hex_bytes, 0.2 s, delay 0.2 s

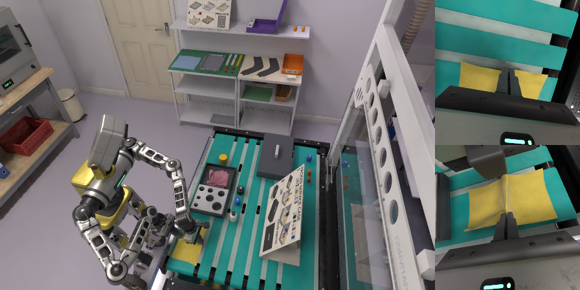R -242 1334 665, 64 74 -19, -29 0 -96, 3. L -134 1333 630, 30 95 -9, -30 0 -95, 2. Base. Camera 1370, -3 71 70, 100 4 0

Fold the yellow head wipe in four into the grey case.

9787FD658800800800F998AE7FC5EF8028037F2F2D800800800
